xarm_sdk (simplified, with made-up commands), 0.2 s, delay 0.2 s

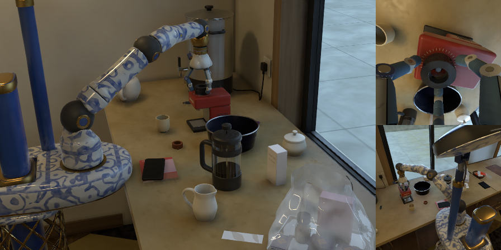R 576 325 176, 1 0 -100, 97 -23 1, 68, tips 0 -42 147, 36 21 147, -36 21 147. Base. Camera 75 -1604 877, 20 89 -40, 97 -23 -4
arm.set_servo_cartesian([576.3, 325.0, 176.1, 179.3, -0.2, 76.6])
arm.set_gripper_position(404)
arm.move_thumb(0.0, -41.7, 146.9)
arm.move_index(36.4, 20.6, 147.2)
arm.move_middle(-36.1, 21.2, 146.6)
base.move(0.0, 0.0, 0.0)

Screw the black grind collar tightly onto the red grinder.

arm.set_servo_cartesian([576.2, 324.8, 176.3, 179.2, 0.6, 127.5])
arm.set_gripper_position(407)
arm.move_thumb(0.0, -41.9, 146.9)
arm.move_index(36.7, 20.8, 147.2)
arm.move_middle(-36.2, 21.6, 146.6)
base.move(-0.1, 0.0, 0.0)
